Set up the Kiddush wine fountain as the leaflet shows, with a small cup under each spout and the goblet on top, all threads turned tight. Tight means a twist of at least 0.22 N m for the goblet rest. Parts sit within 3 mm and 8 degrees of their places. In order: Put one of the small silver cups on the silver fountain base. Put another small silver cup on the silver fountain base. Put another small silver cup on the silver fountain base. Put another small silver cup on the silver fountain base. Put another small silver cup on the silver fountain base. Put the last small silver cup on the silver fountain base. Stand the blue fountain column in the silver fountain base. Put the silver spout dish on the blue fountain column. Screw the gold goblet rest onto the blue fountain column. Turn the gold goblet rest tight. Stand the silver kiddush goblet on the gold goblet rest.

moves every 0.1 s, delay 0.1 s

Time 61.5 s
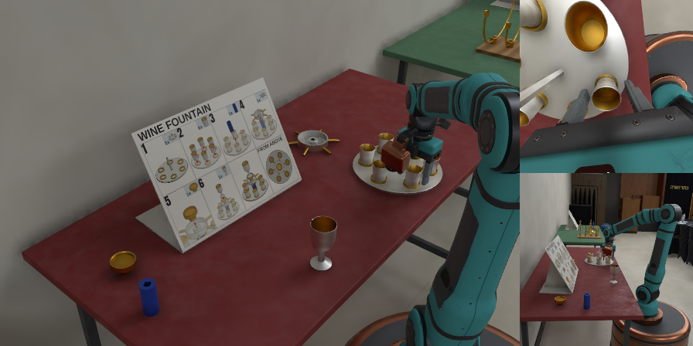C533 R602714567500600500570500428064

R484438487
R467439476
R452447466500500500494
R441463458
R435477454
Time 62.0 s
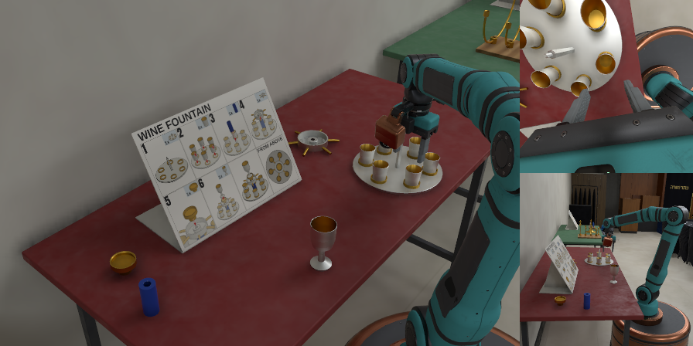C533 R590692559501600500570500428058

R434488452
R435495453
R436498454
R437499456
R438500456
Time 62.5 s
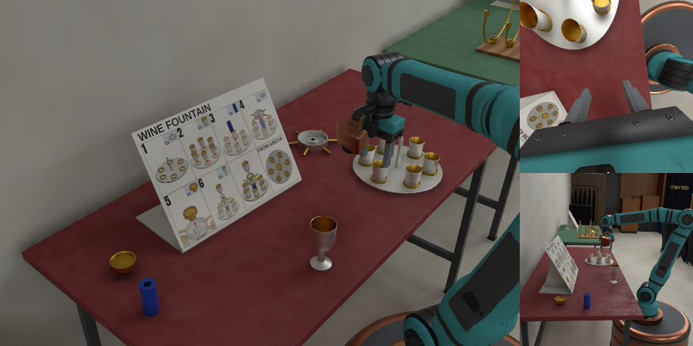C533 R564687541501600501569500428058

R439500457
R439500457
R438500456
R437500456
R436501455
